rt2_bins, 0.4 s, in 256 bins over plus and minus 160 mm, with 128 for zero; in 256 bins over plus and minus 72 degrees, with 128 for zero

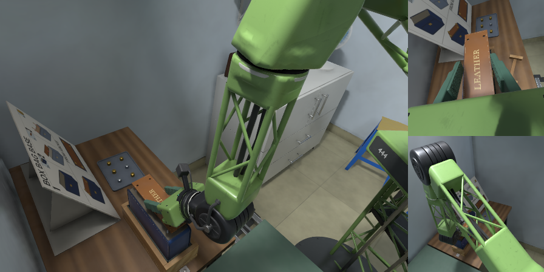R 845 14 174, 58 -59 -56, -73 -68 -4, 58. Base. Camera 810 445 730, -13 -77 -62, -99 8 9

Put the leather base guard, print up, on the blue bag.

0 132 131 123 128 128 128 132 128 128 128
